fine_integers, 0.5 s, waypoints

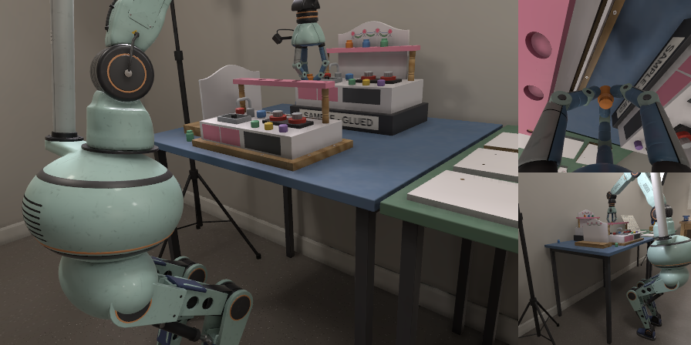R 465 -124 934, 0 -1 -100, 100 -8 0, 18, tips 0 -16 146, 16 9 146, -15 9 146. Base. Camera -454 -860 1060, 65 69 -32, 71 -70 -7
46465,-12443,93396,22962,21297,-104,1814,0,-1556,14584,1559,898,14596,-1517,906,14579,0,0,0

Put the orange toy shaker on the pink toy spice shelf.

39130,-4030,98376,20574,23713,-155,345,0,-402,13997,-53,-23,13694,-26,4,13784,-2,3,0
